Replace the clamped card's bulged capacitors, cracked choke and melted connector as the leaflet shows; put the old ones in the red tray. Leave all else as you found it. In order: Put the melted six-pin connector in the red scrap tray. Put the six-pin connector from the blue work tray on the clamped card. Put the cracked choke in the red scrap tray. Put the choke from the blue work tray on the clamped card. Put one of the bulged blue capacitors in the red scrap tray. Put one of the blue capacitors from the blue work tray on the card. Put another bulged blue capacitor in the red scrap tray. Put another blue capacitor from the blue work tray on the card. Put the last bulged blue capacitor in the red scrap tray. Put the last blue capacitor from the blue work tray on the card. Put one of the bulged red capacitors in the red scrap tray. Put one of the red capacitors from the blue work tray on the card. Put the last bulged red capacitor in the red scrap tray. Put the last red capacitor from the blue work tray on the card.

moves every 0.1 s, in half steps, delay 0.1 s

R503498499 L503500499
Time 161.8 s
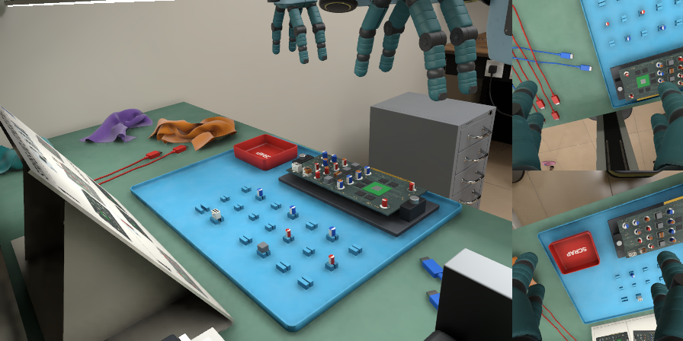C526 R516535452500600500534500406111t519434631i519566631m481566631r481434631e549512514 L539529365500600500466500594111t519566631i519434631m481434631r481566631e598501324

B500504506
B499513520
B498524538
B496534553
B495541563
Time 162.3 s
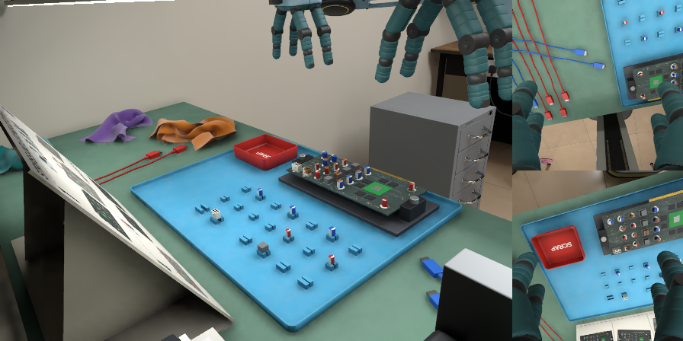C526 R517535438500600499541499409111t519434631i519566631m481566631r481434631e546512504 L547529352500600499459501591111t519566631i519434631m481434631r481566631e606501317

R506498496 L506498496 B495542564
B496538558
B497529546
B498518528
hold
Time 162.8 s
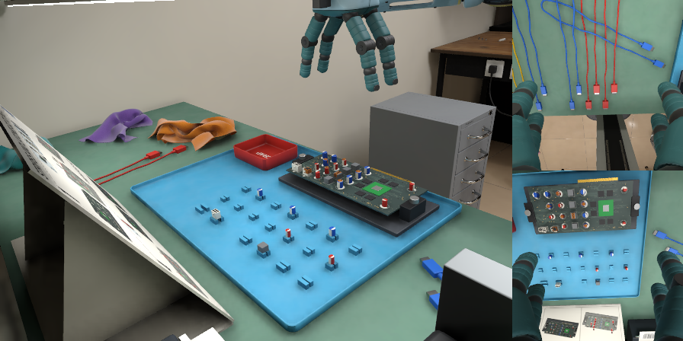C526 R529534395500600500558500419111t519434631i519566631m481566631r481434631e543512465 L575529316500600501442499581111t519566631i519434631m481434631r481566631e640501295

hold
hold
hold
hold
hold
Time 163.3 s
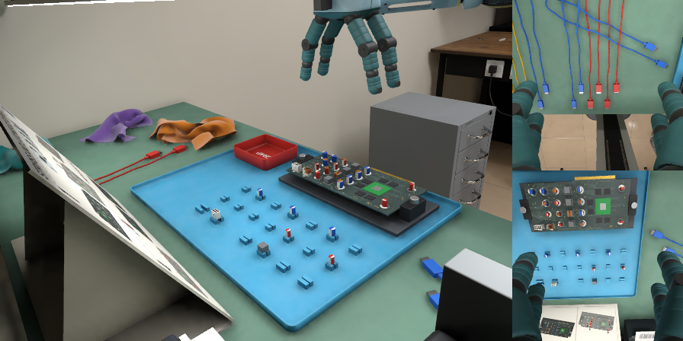C526 R528535395500600500559500419111t519434631i519566631m481566631r481434631e543512462 L575529317500600500441500581111t519566631i519434631m481434631r481566631e643501293

hold
hold
E499500
E484497
E456490
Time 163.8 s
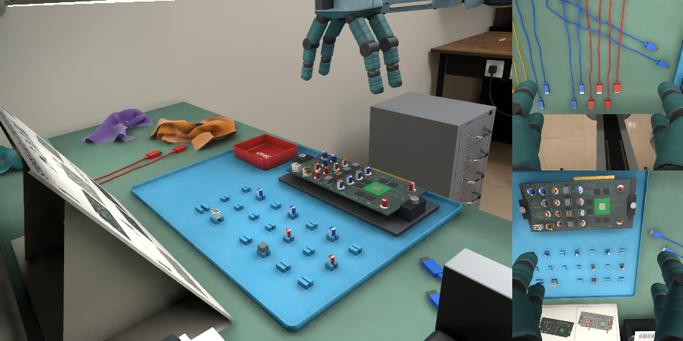C526 R528535394500600500559500419111t519434631i519566631m481566631r481434631e543512462 L575529316500600500441500581111t519566631i519434631m481434631r481566631e643501293

E420482
E390476
E374472
E376473
E396477
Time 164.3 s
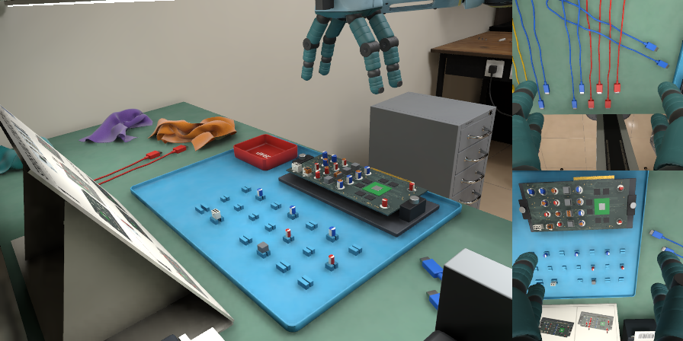C526 R528535394500600500559500419111t519434631i519566631m481566631r481434631e543512462 L575529316500600500441500581111t519566631i519434631m481434631r481566631e643501293

E431485
hold
hold
hold
hold
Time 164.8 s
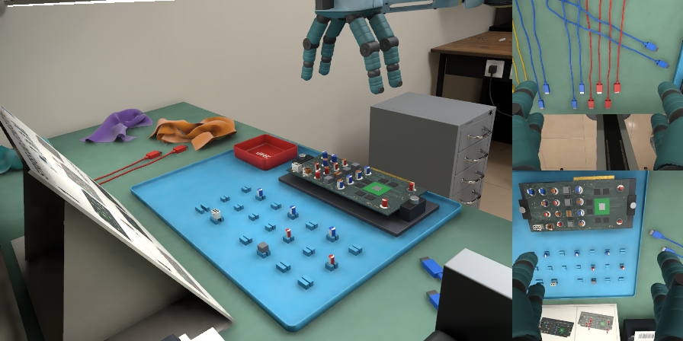C526 R528535394500600500559500419111t519434631i519566631m481566631r481434631e543512462 L575529316500600500441500581111t519566631i519434631m481434631r481566631e643501293

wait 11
R496514515502486498500t500503500i500497500m500497500r500503500e504500514
R490528530505472493500t500512500i500488500m500488500r500512500e505492526
R480546549511448491500t500512500e509484537
R476558560515428488500t500511500i500489500m500489500r500511500e511478537 Le496502503
R470560562518414485500t500511499i500490499m500490499r500510499e510476529 Le496500503
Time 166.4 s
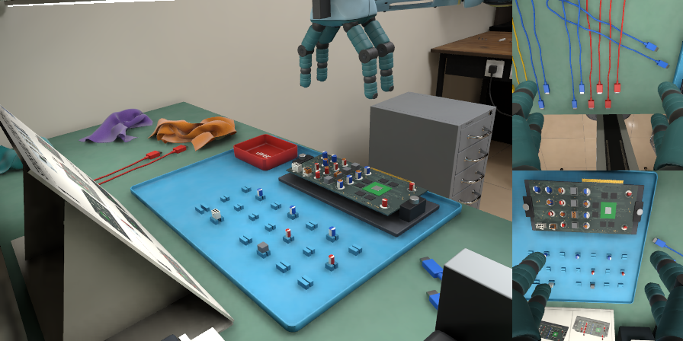C526 R528537397502600501565500424101t519442632i519559632m481559632r481441632e544511465 L575529316500600500441500581111t519566631i519434631m481434631r481566631e643501293

R470560560522408487500t500511500i500489500m500489500r500511500e507484519
R471556556525404489500t500511500i500489500m500489500r500511500
R471554552525404493500t500512500i500488500m500488500r500512500
R474556548526402497500t500512500i500489500m500489500r500511500
R475558544526402499500t500512500i500489500m500489500r500511500
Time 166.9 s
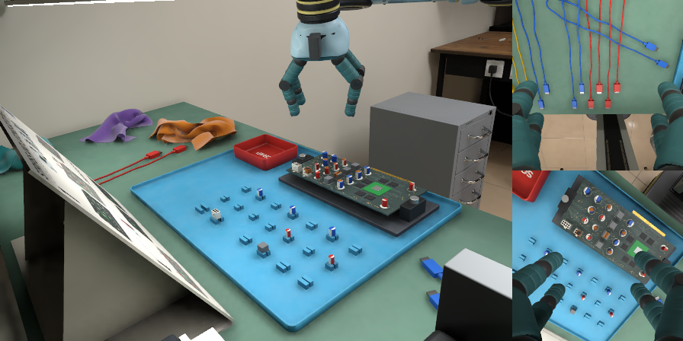C526 R521550409505598518597500476064t519461631i519542631m481542631r481458631e545509469 L575529316500600500441500581111t519566631i519434631m481434631r481566631e643501293

R475562542527402503500t500512500i500488500m500488500r500512500
R477568541527404507500t500512500i500488500m500488500r500512500
R477578541525408509500t500512500i500487500m500487500r500513500
R481584541522418511500t500506500i500487500m500487500r500513500
R485584538515440508500t500505500i500494500m500494500r500506500
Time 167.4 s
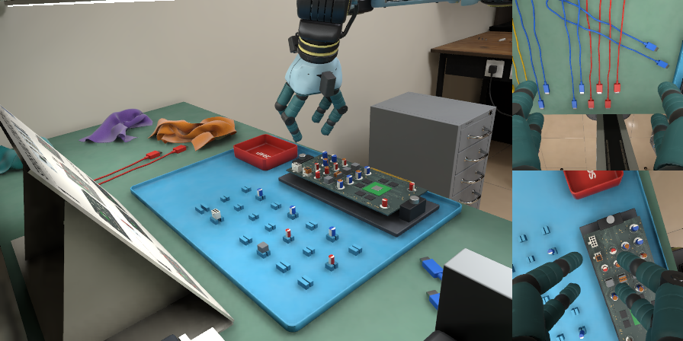C526 R515562417487594533592500538028t519480631i519525631m481525631r481475631e546512472 L575529316500600500441500581111t519566631i519434631m481434631r481566631e643501293

R490574534t500501499i500497499m500497499r500503499
R495554523t500506498i500493497m500493497r500507497
R498534512t500501500i500499500m500499500r500501500
Rt500504499i500493498m500493498r500507498
Rt500508497i500487495m500487495r500513495
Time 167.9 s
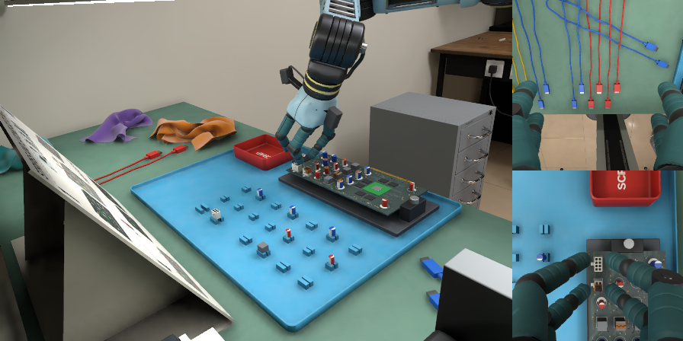C526 R512575423475591534579499561012t519486630i519515630m481515630r481485630e549515477 L575529316500600500441500581111t519566631i519434631m481434631r481566631e643501293

Rt500498501i500501501m500501501r500499501
hold
hold
hold
hold
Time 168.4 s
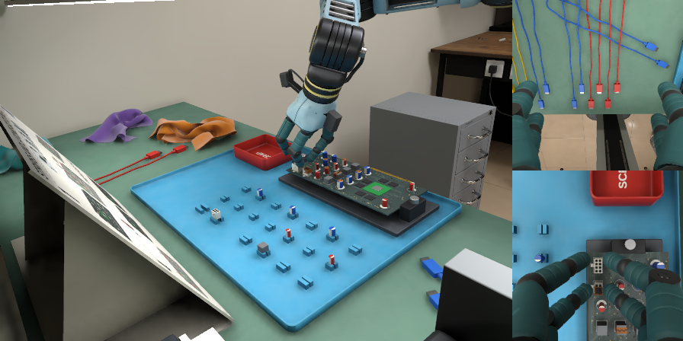C526 R512576423475591534579500561012t519485631i519514631m481514631r481486631e549515477 L575529316500600500441500581111t519566631i519434631m481434631r481566631e643501293

R504498499
R506498499
hold
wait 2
R502506498
R502514498
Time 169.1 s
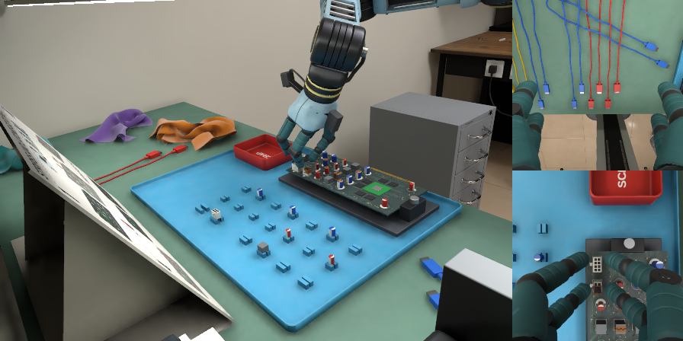C526 R513576423475591534579500561014t519485631i519515631m481515631r481485631e549515477 L575529316500600500441500581111t519566631i519434631m481434631r481566631e643501293

R502518498
R502518500
R502514500
R502510500
R502506500
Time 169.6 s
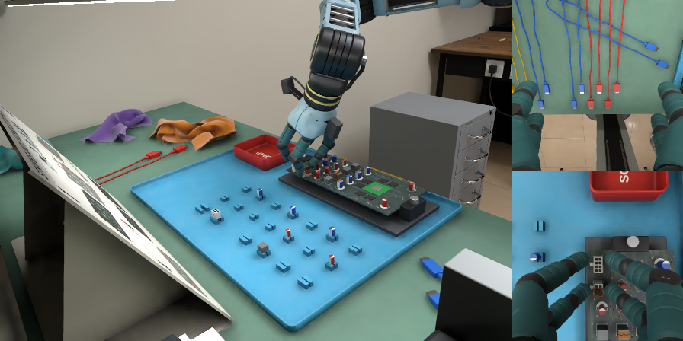C526 R512579423475591534579499561014t519484631i519515631m481515631r481485631e549516477 L575529316500600500441500581111t519566631i519434631m481434631r481566631e643501293

R502504500
hold
hold
hold
Rt500506500i500495500m500495500r500505500
hold
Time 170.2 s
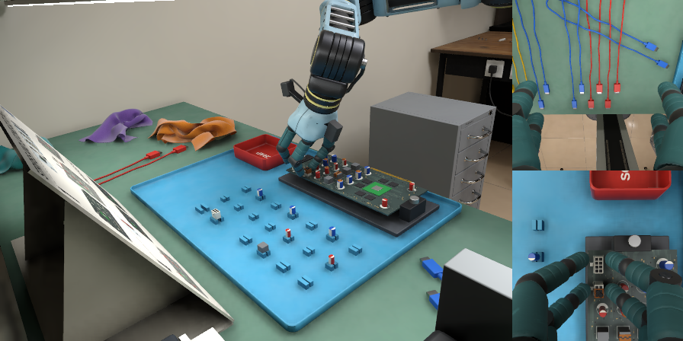C526 R512580423475591534579500561014t519484631i519515631m481515631r481485631e548516476 L575529316500600500441500581111t519566631i519434631m481434631r481566631e643501293

Rt500506500i500495500m500495500r500505500
Rt500506500i500495500m500499500r500501500
Rt500506500i500495500
Ri500495500m500500499r500500499
Rt500502499i500497499m500495498r500505498
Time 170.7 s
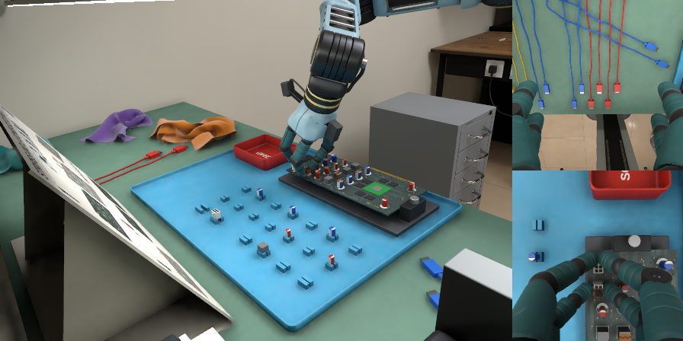C526 R512580423475591534579500561000t519494632i519508631m481513632r481487632e549516476 L575529316500600500441500581111t519566631i519434631m481434631r481566631e643501293

R504496499i500498498
R504490499t500502499i500497498m500494499r500506499
R504486499m500494499r500506499
R502480500
R502474500t500502499
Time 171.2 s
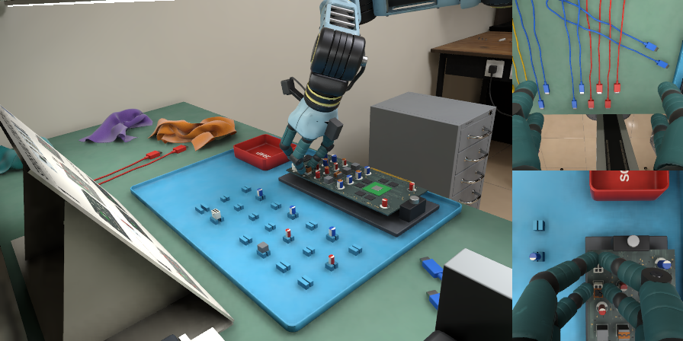C526 R513579423475591534579500561000t519495631i519508631m481512632r481488632e549516477 L575529316500600500441500581111t519566631i519434631m481434631r481566631e643501293

R502470500
R502472500
R502478500
R502486500
hold
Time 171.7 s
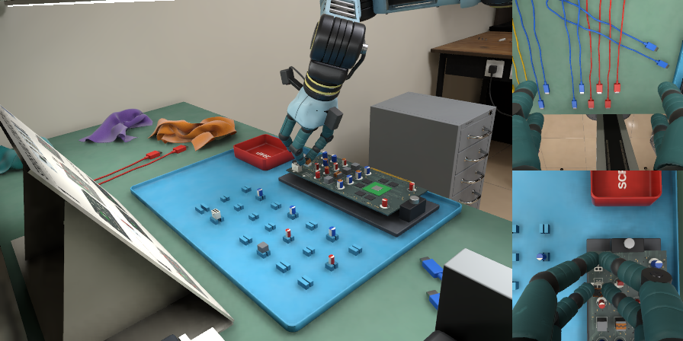C526 R512575423475591534579500561000t519495631i519508631m481511632r481489632e549515477 L575529316500600500441500581111t519566631i519434631m481434631r481566631e643501293

hold
hold
R494492517
R485488536
R470488564
R457492586
